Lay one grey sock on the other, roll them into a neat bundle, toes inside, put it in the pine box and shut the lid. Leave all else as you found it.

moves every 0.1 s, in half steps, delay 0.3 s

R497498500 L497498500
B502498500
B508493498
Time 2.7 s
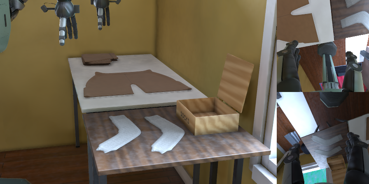C518 R430561619500600500505500600126t500425645i523574647m500574647r477574647e365486581 L456562719500600501495501400126t500576645i523426647m500426647r477426647e390487756

B516486497
B524480496
B531473494
B537468492
L497498498 B542463492
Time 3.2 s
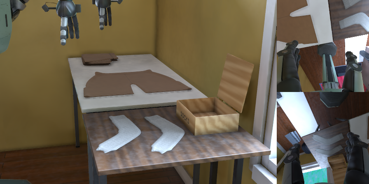C518 R433560615501600500506500600126t500425645i523574647m500574647r477574647e368486578 L460561715500600501494501400126t500576645i523426647m500426647r477426647e393487752

B546459491
B548457490
B551455490
B551455490
B550456490
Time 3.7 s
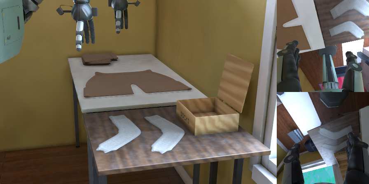C518 R453561590500600500509500600126t500425645i523574647m500574647r477574647e384486557 L483562689500600501491501400126t500576645i523426647m500426647r477426647e415487731

B548458491
B544461492
B540465492
B534471493
B528476494
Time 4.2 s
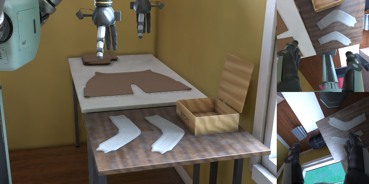C518 R473561562500600500512500599126t500425645i523574647m500574647r477574647e405486529 L506562660499600501488501401126t500576645i523426647m500426647r477426647e442487702

B521482496
B513489497
B505495499
hold
hold
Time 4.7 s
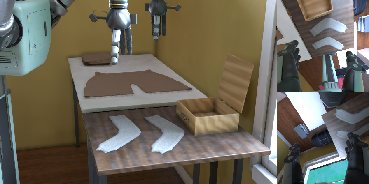C518 R486561542500600500514500599126t500425645i523574647m500574647r477574647e417486510 L522562639499600501485501401126t500576645i523426647m500426647r477426647e458487683

hold
hold
hold
hold
hold
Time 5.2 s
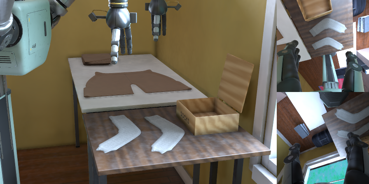C518 R486560541500600500515500599126t500425645i523574647m500574647r477574647e418486509 L522561638500600501485501401126t500576645i523426647m500426647r477426647e459487681

hold
hold
R499500502
R499508502e505510504 L499508502e503512492
R499522502e505524504 L499524502e503526492
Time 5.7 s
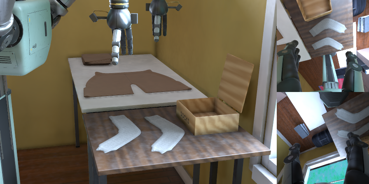C518 R487561540500600500515500599126t500425645i523574647m500574647r477574647e418486509 L522561638500600501485501401126t500576645i523426647m500426647r477426647e460487681

R497536500e506538502 L497538500e504540495
R497548500e506546499 L497548500e506548499
R497550500e506546499 L496550502e506550499
R498546503e506546502 L496546502e505548497
R498540503e506544502 L496540502e502546494
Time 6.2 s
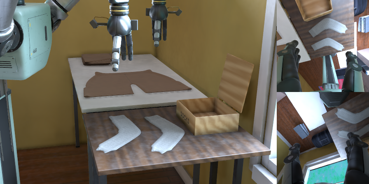C518 R487567540500600500515500599126t500425645i523574647m500574647r477574647e419491509 L523568638500600501485501401126t500576645i523426647m500426647r477426647e460492681

R497540500e505542504 L498538503e502544494
R497540500e505542504 L499540502e502544494
R497536500e505542504 L497536500e502544491
R499524502e504536508 L497524500e499536489
hold
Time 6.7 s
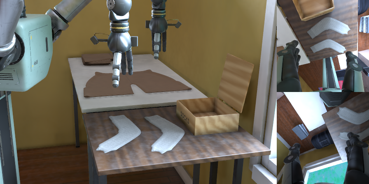C518 R487579540500600500515500599126t500425645i523574647m500574647r477574647e419503508 L522579638500600501485501401126t500576645i523426647m500426647r477426647e460504681

hold
L496500502
hold
hold
R479542494502486481500t500502500i500498500m500498500r500498500e459524445 L497520510500474500500t500498500i500502500m500502500r500502500e504506508
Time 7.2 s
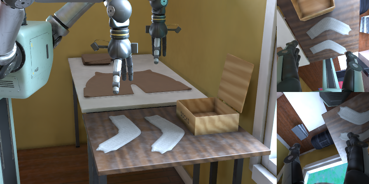C518 R487584540500600500515500599126t500425645i523574647m500574647r477574647e418509509 L523584638500600501485501401126t500576645i523426647m500426647r477426647e459510680

R459584488507474462500t500505500i500495500m500495500r500495500e416554393 L494542521500450500500t500494500i500506500m500506500r500506500e504510524
R446598488510468452500t500508500i500492500m500492500r500492500 L490548523500442500500t500491500i500509500m500509500r500509500e509516530
R449596490510468452500t500510500i500490500m500490500r500490500 L489546520500440500500t500489500i500510500m500510500r500510500e517524534
R453596491510468455500t500510500i500489500m500489500r500489500 L493550522500442500500t500490500i500510500m500510500r500510500e521532535
R458590492509470456500t500508500i500489500m500489500r500489500e399646418 L497550523500444500500t500492500i500511500m500511500r500511500e520534533
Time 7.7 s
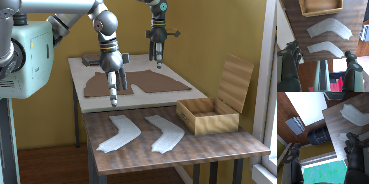C518 R482596539517598504502496600124t500428645i523570647m500570647r477570647e410515498 L522591641499600501509501400124t500572645i523430647m500430647r477430647e460511684

R470562496506480469500t500507499i500489499m500489499r500489499e422610451 L496534518500460500500t500493500i500511500m500511500r500511500e512524520
R482530501504490482500t500506499i500489499m500489499r500489499e456562481 L497516510500480500500t500494500i500511500m500511500r500511500
R489516501502494491500t500506500i500489500m500489500r500489500e479542491 L498506509500490500500t500494500i500511500m500511500r500511500
R492514501501496493500t500507499i500489500m500489500r500489500e483540492 L497506508500490500500t500493500i500511500m500511500r500511500
R493514499501496493500t500508499i500489500m500489500r500489500 L496508505500490500500t500492499i500511500m500511500r500511500
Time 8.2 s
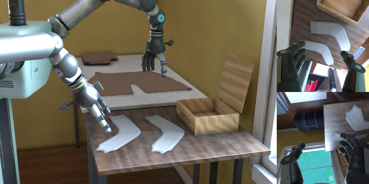C518 R473617536548586519475493597096t500440645i523554647m500554647r477554647e384547474 L521602645499600501552501415096t500559646i523446647m500446647r477446647e464518693

R491512498501494493500t500510500i500488500m500488500r500488500 L496508505500492500500t500491499i500512500m500512500r500512500
R490514497501494493500t500510500i500488500m500488500r500488500 L498506506500492500500t500490500i500512500m500512500r500512500
R491514495501496493500t500510500i500488500m500488500r500488500 L498506506498490499500t500490500i500512500m500512500r500512500
R493514499501496493500t500510500i500488500m500488500r500488500 L498508506498490499500t500490500i500512500m500512500r500512500
R492514491501498493500t500510500i500488500m500488500r500488500e476594504 L498508506500490500500t500490500i500512500m500512500r500512500
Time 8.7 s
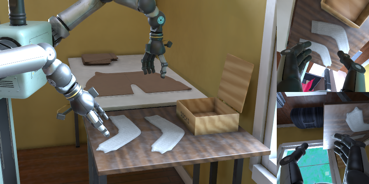C518 R471622536553582522470494595070t500450645i523538646m500538646r477538646e378560471 L521604646499600501559502420070t500550645i523462647m500462647r477462647e464519694

R488514483501500493500t500511500i500490500m500490500r500490500e484656518 L498506506500490500500t500490500i500507500m500507500r500507500
R491514498502496491500t500512500i500495500m500495500r500495500e512698540 L496506505500490500500t500489500i500506500m500506500r500506500
R495522519503486487500t500512500i500496500m500496500r500496500e516684561 L495512506500484500500t500488500i500504500m500504500r500504500
R495534522502480478500t500512500i500498500m500498500r500498500e473664583 L497524513500474500500t500487500
R490548515504480472500t500503500i500499500m500499500r500499500e421632593 L496532518500464500500t500496500
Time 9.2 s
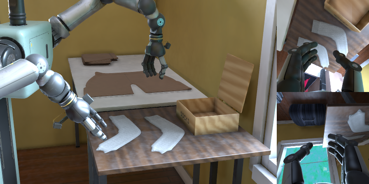C518 R469626533558578524467495594040t500463645i523521647m500521647r477521647e371586473 L520606647499600501567501426042t500537645i523477647m500477647r477477647e465521696

R494542513501484480500t500509497i500494498m500494498r500494498e431564558 L494528518500464500500t500490497i500506498m500506498r500506498
R511528524492484497500t500502500i500499500m500499500r500499500e506490489 L492526514500466500500t500498500i500501500m500501500r500501500
R530516536484482510500t500505500i500501500m500501500r500501500e574430436 L496526512500468500500t500495500
R534514537482484516500e597402426 L500528513499470502500t500492498i500503499m500503499r500503499
R531508532486488514500t500508498i500497499m500497499r500497499e592414448 L498522512499476502500t500499500i500498500m500498500r500498500
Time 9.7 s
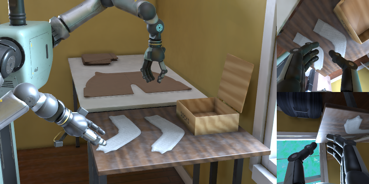C518 R468636538565567537451500587024t500475644i523517646m500517646r477517646e362624492 L519613650499600501584501446024t500524644i523483646m500483646r477483646e466525700

R526500528489490511500t500517493i500490497m500490497r500490497e590458480 L495514509500480500500t500498500i500500499m500500499r500500499
R523496529490490510500t500501500i500500501m500500501r500500501e596496505 L494512508500482500500t500502501i500497501m500497501r500497501
R526496531490490510500t500496502e602506517 L495512509500484500500t500501501
R530498534490490510500i500506502m500506502r500506502e597492516 L498514509500484500500
R531498535490490510500e591468511 L498514509500482500500
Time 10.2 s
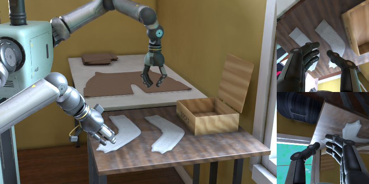C518 R477639547552578534440505580010t500486642i523513645m500513645r477513645e384606479 L519619653498600500595502468020t500520644i523482646m500482646r477482646e468529703

R533498536489490511500e592448509 L495516509500480500500
R533498536489488511500e591438514 L495516509500478500500
R534498537489488511500e588442521 L495516509500478500500
R536500539487488513500e589440530 L495516509500478500500
R543500549485486516500e602428545 L496522512500474500500
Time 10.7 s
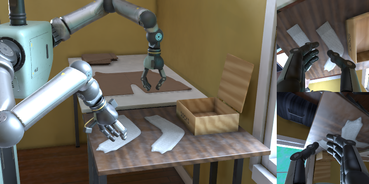C518 R486639555541586531433506574021t500480645i523519647m500519647r477519647e409600482 L519623655498600500599502485022t500521645i523481647m500481647r477481647e468532706

R554500558481482518500e615418568 L494528513499468502500
R562500567478480521500e621418596 L496530515499464502500
R570500576476478524500e621408624 L496534518500458500500e505514504
R573502578474476523500e612406652 L495538519500456500500e504530514
R568500572475478521500e589418665 L494532518500458500500
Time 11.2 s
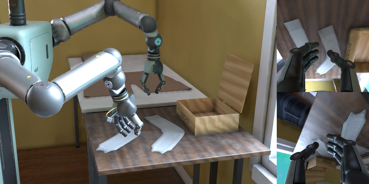C518 R498640568523595523422504562021t500479645i523519647m500519647r477519647e436582493 L518630657498600499599502511022t500521645i523481647m500481647r477481647e469537709

R559502564479480519500e564430668 L493528515500462500500
R550502553482484516500e541448660 L493524509500470500500
R530496529489490507500e521476603 L493514505500482500500
Re506492538 L497502500500494500500
hold
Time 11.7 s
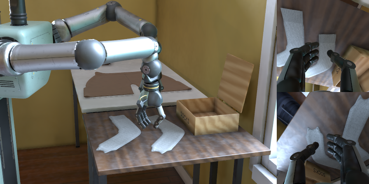C518 R516641587499600504411497545022t500479645i523519647m500519647r477519647e462559532 L517639662498600499588503547022t500521645i523481647m500481647r477481647e469543713

R497500495
hold
hold
L496498502
R496498499
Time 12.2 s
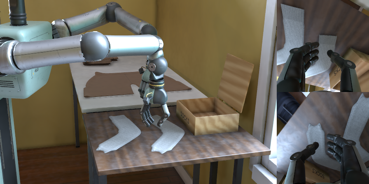C518 R519640589497600501409497542022t500479645i523519647m500519647r477519647e464555544 L517640662498600499586503551022t500521645i523481647m500481647r477481647e470545714

R494498498
hold
hold
R498506499 L498504499
R505536494500502500500e503508512 L503534492
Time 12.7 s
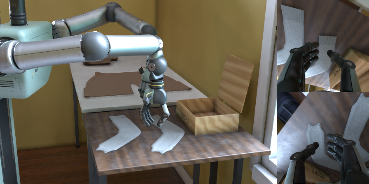C518 R519640590497600501409497542022t500479645i523519647m500519647r477519647e464555544 L517640662498600499586503551022t500521645i523481647m500481647r477481647e469545714

R510568487e505512519 L507566488
R513578487e505516522 L510576487
R510572487500502500500e506526518 L509570489500502500500
R505554491e506532512 L505556494
R502542494e504526511 L501542496
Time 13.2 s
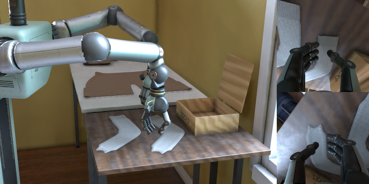C518 R520650588497600501410497543022t500479645i523519647m500519647r477519647e464556546 L518650661497600499586503551022t500521645i523481647m500481647r477481647e472548712

R500532497e504520508 L498530496
R498522499e503520505 L498522499
R498512499 L498510499
R496512499
L498506499500500500500
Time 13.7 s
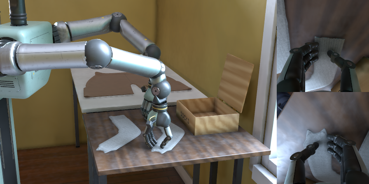C518 R522663587498600501410498544021t500480644i523519647m500519647r477519647e465562549 L520663659497600499586503550022t500521645i523481647m500481647r477481647e475556709

Rt500498501
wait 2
Rt500497502 Lt500501501
R496510499
R496506499 L498504499
R496504499t500499501i500498500m500499500r500499500 L498502499t500500501i500502500m500502500r500502500
R496502499t500503501i500495500m500495500r500495500 L497500500t500496501i500505500m500505500r500505500
Rt500504500 Lt500496500
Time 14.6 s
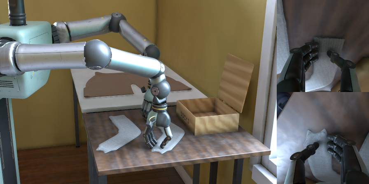C518 R522663586498600501410498544021t500480644i523519647m500519647r477519647e466563549 L520663659498600499586502550021t500520645i523481647m500481647r477481647e475557708

Rt500504500i500495500m500495500r500495500 Lt500495500i500506500m500506500r500506500
Rt500505500i500494500m500495500r500495500 Lt500495500i500506500m500506500r500506500
Rm500495500r500495500 Lt500495500i500506500m500506500r500506500
Rt500504500i500494500m500495500r500495500 Lt500495500i500506500m500506500r500506500
Rt500504500i500494500m500495500r500495500 Lt500495500i500506500m500506500r500506500
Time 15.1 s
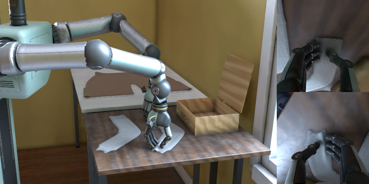C518 R523663587498600501410498544013t500483645i523514647m500514647r477514647e466563549 L520663659498600499586502550012t500516645i523486647m500486647r477486647e475557709

Rt500504500i500494500m500495500r500495500 Lt500495500i500506500m500506500r500506500
Rt500504501i500494500m500495500r500495500 Lt500495500i500506500m500506500r500506500
Rt500504501i500494500m500495500r500494500 Lt500494500i500506500m500507500r500506500
R497504498500500500500t500504501m500494500r500494500 Lt500497499i500502499m500503499r500502499
Rt500506499m500494499r500494499 Lt500492497i500503498m500506497r500504498
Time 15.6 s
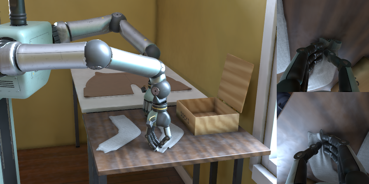C518 R522663587498600501410498544002t500488645i523506647m500508647r477508647e466563549 L520663659498600498586502550000t500511645i523494647m500493647r477493647e475557709

Rt500504498i500497499m500496498r500498499 Lt500490496i500504498m500507497r500504498
Rt500508496i500496498m500494497r500496498
Rt500507497
R496502499 L496500499i500501500m500508497
R497482498 L496482499
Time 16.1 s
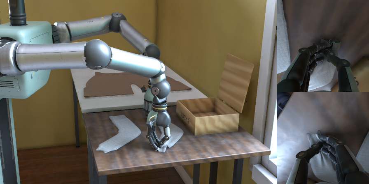C518 R522663587498600501410498544000t500492645i523500647m500505647r477502647e465563549 L520663659498600498586502550000t500510646i523500646m500493648r477499646e475557709

R497458498 L496458499
R497440498 L497440498
R493440499 L496440499
R496462499 L498460499
R498488499 L498486499
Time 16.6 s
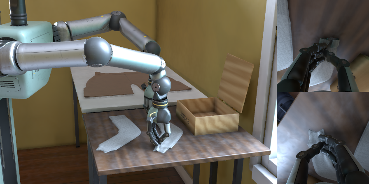C518 R523657587498600501410498544000t500493645i523498645m500506648r477499646e465560548 L520658659498600498586503550000t500509646i523501645m500492649r477501646e474554710

Rt500502500i500505501m500496499r500504501
hold
R496498499i500505501m500496498
Rt500501499m500496498
Ri500502500 L497496498
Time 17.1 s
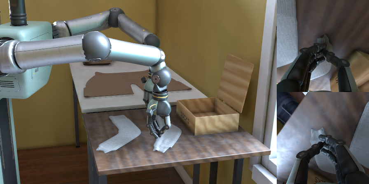C518 R522651587498600501410497544000t500493645i523499646m500507648r477501646e464556547 L520651660498600499586503550000t500509646i523501645m500492649r477501645e473551710

Rt500502499i500501500 L495496496
hold
Rt500503499i500499500m500496498
L498498499
hold
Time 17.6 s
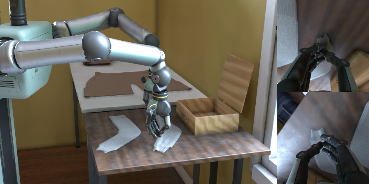C518 R522651587498600501410497544000t500492645i523503646m500507648r477503646e464556547 L519651659498600499586503550000t500509646i523501645m500492649r477501645e473550710

hold
hold
hold
Ri500501500
hold
Rt500502499
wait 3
Ri500499500
Rr500499500
hold
hold
Rm500497499
hold
Ri500501500r500501500
Rt500501499
hold
Rt500502499m500496498
Ri500499500r500499500
hold
R498502499500498500500t500502499i500501500m500497499r500501500
R500508500500496500500t500496500i500507500m500503499r500507500
R500514503500494500500t500489500i500514500m500510499r500514500
R500514503500492500500t500486500i500515500m500512499r500515500
R502514501500492500500
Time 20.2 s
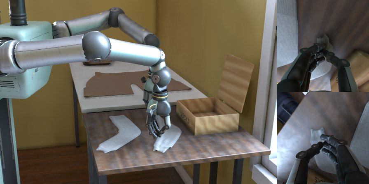C518 R522651587498600501410497543000t500493645i523502646m500507648r477502646e464556547 L520651659498600499586503550000t500509646i523501645m500492649r477501645e473550710

R502516501501492498500t500494500
R502516504501492498500m500502500
R500516503500494500500
R499516502500494500500
R498520499
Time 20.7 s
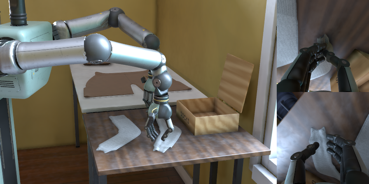C518 R523655588497600501407497538019t500481645i523517646m500518647r477517646e465558550 L520651659498600499586503550000t500509646i523501645m500492649r477501645e473550710

R498522499
R498522499
R497518500
hold
R496504499t500500501m500499500r500499500
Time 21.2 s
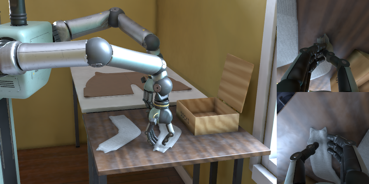C518 R524660588497600501406497533021t500480645i523519646m500519647r477519646e466562552 L520651659498600499586503550000t500509646i523501645m500492649r477501645e473550710

Rt500504500i500496500m500495500r500496500
hold
Rm500495500r500496500
Rt500504501i500496500m500495500r500495500
Ri500496500m500495500
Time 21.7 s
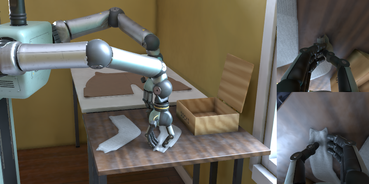C518 R524663588498600501406498533020t500481644i523519646m500519647r477518646e466563552 L519651659498600499586503550000t500509646i523501645m500492649r477501645e473550710

Rt500503501i500496500m500495500r500495500
Rt500504500i500496500m500495500r500495500
Rt500505500i500496500m500495500r500495500
Ri500496500m500495500r500495500
Rt500504500i500496500m500495500r500495500
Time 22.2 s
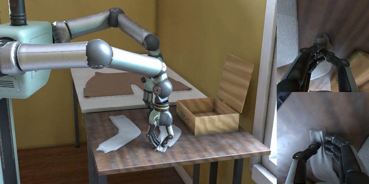C518 R524663588498600501406498533007t500486645i523512646m500511647r477512646e466563552 L519651659498600499586503550000t500509646i523501645m500492649r477501645e473551710

Rt500504500i500495500m500494500r500495500
Rt500499500i500495500m500493499r500495500
Rt500500499i500495500m500498499r500495500
Ri500495500
Rt500503499i500500499m500496498r500499499
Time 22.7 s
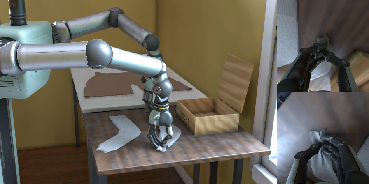C518 R524663588498600501406498533000t500489645i523507646m500507648r477505647e466563552 L519651659498600499586503550000t500508646i523501645m500492649r477501645e473550710

Rt500507498i500499499m500494498r500499499
Rr500499499
R496502499
R496484499
R496460499
R497442498r500499499
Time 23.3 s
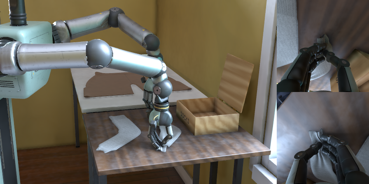C518 R524663588498600501406498533000t500489645i523503646m500506647r477501646e466563552 L519651659498600499586503550000t500508646i523501645m500492649r477501645e473551710

R497440498
R495462496
R497486498
hold
hold
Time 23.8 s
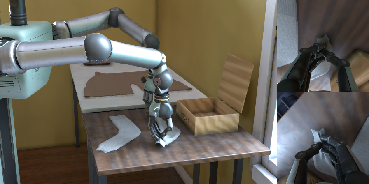C518 R524654589498600501406498533000t500491645i523502646m500507648r477500646e465557551 L520651659498600499586503550000t500508646i523501645m500492649r477501645e473550710

hold
hold
R497496498
R495496496
hold
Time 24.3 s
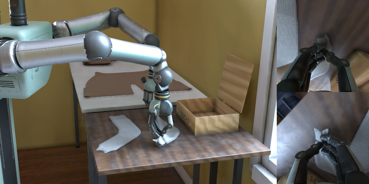C518 R524651588498600501406497533000t500491645i523502646m500506648r477500645e465556551 L520651659498600499586503550000t500508646i523501645m500492649r477501645e473550710

hold
hold
hold
R478472495 L484472498
R459446493m500495498 L468448498
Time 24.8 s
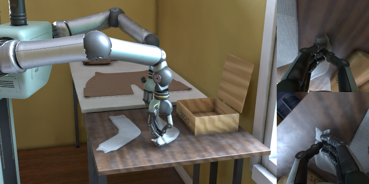C518 R524651588497600501406497533000t500491644i523502646m500506648r477500645e465556550 L520651659498600499586503550000t500508646i523501645m500492649r477501645e473550710

R449440493e483450461 L461440497e485470516
R445450492500502500500m500496498r500501501e480446467 L460450499e484472513
R442466492500510500500r500501501e482460465 L459466501500506500500
R438482494500518500500r500501500 L456482501499510502500
R435494495502520501500 L454492500500512503500
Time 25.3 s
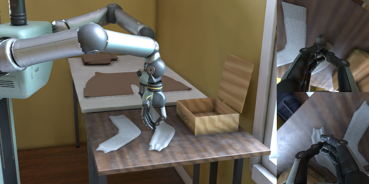C518 R516641587498600501406498533000t500492644i523502646m500506648r477500645e462548543 L514641659498600499586502550000t500508646i523501645m500492649r477501645e470546714

R434500493500520503500t500501500i500501500m500496498r500501500e485486465 L452500500502512501500
R432508492500522503500e485486470 L449508500500512500500
R435516495500520500500 L448516502500512500500
R440532496500512500500 L452532503
R446546498t500502499 L452546503
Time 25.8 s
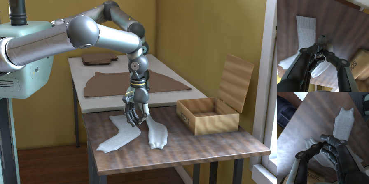C518 R499638586498600501413498548000t500492644i523502646m500506648r477501646e457541532 L502638660498600499591503542000t500508646i523501645m500492649r477501645e466543719

R448554502 L449554503
R447556509 L446554503
R449552513 L448552505e501524508
R455546518 L451546504
R464538517t500501499m500497498 L458538505
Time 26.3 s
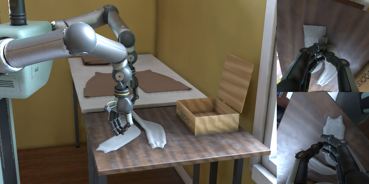C518 R484649586498600501416498555000t500492644i523503646m500506648r477502646e456546525 L489649661497600499592503538000t500508646i523501645m500492649r477501645e464548724

R470530515 L466532504
R481520508 L479522501
R489512504m500497499r500501500 L488512498t500493497
R493506502t500499500i500503500m500499499r500504500 L494504495t500497497i500496500m500505497r500497500
R493502502i500504501m500501500r500505501 L491502495t500497499i500496501r500496501
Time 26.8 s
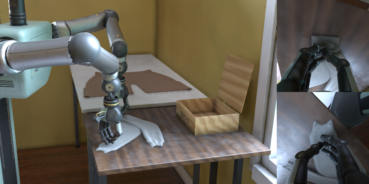C518 R474660591498600501416498555000t500492644i523503646m500506647r477502646e459554527 L478661662497600499592503538000t500508646i523501645m500492649r477501645e464555726

R493498502t500495501i500508501m500505500r500509501e500496503 L491500495t500502499i500491501m500500498r500491501
R492498504t500498501i500504501m500502500r500505501e501492506 L492498497t500499500i500494501m500502498r500494501
R492496504t500495501i500506500m500505499r500506500e500494503 L492496497t500504500i500492501m500498498r500492501
R493494502t500498501i500502500m500502500r500502500 L491494495t500502500i500497501m500500499r500497501
R494486501t500495500i500505500m500505500r500505500 L492486497t500506500i500495500m500496499r500495500
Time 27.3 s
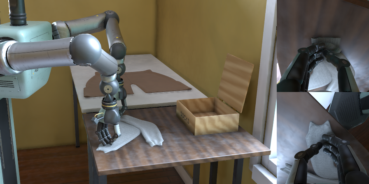C518 R473662592498600501416498555001t500490644i523508646m500509647r477508647e460555528 L476662661497600499592503538000t500509645i523496646m500492648r477496646e465556726

R494478501t500493500i500507500m500507500r500507500 L494478498t500509500i500493500m500493500r500493500
R494470501t500490500i500510500m500510500r500510500 L494470498t500510500i500490500m500490501r500490500
R496466499t500490500i500510500m500510500r500510500 L495466496t500511500i500488500m500488501r500488500
R495458493t500493500m500507500r500507500 L501460493e497474498
R494454485 L506456487500498500500i500494500r500494500e500470490
